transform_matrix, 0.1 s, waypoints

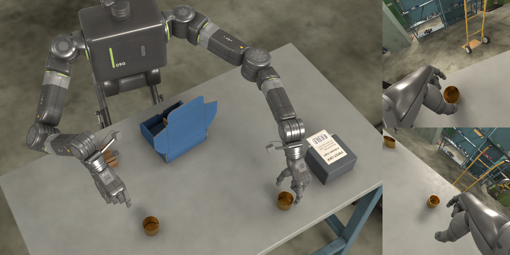R 582 -168 138, 2 10 -99, 94 33 5, 49, tips 15 3 125, 15 90 125, 6 44 74, -10 40 66, -21 40 59. L 719 366 86, 8 -29 -95, -96 -27 1, 49, tips 15 -3 125, 15 -90 126, 7 -44 74, -10 -40 66, -21 -39 59. Base. Camera 1422 -183 1634, -56 17 -81, 31 95 -1
right matrix: -0.335 0.942 0.021 0.582 0.938 0.332 0.098 -0.168 0.085 0.052 -0.995 0.138; gripper: 0.049; thumb: 0.015 0.003 0.125; index: 0.015 0.090 0.125; middle: 0.006 0.044 0.074; ring: -0.010 0.040 0.066; little: -0.021 0.040 0.059
left matrix: 0.264 -0.961 0.077 0.719 -0.917 -0.275 -0.288 0.366 0.298 0.005 -0.955 0.086; gripper: 0.049; thumb: 0.015 -0.003 0.125; index: 0.015 -0.090 0.126; middle: 0.007 -0.044 0.074; ring: -0.010 -0.040 0.066; little: -0.021 -0.039 0.059
base: 0.000 0.000 0.000

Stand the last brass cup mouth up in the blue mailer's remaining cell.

right matrix: -0.245 0.969 -0.015 0.621 0.946 0.243 0.215 -0.136 0.212 0.038 -0.977 0.115; thumb: 0.014 0.002 0.125; ring: -0.010 0.040 0.065; little: -0.021 0.040 0.058
left matrix: 0.264 -0.961 0.081 0.720 -0.918 -0.276 -0.283 0.366 0.295 0.001 -0.956 0.086; index: 0.015 -0.091 0.126; middle: 0.007 -0.044 0.073
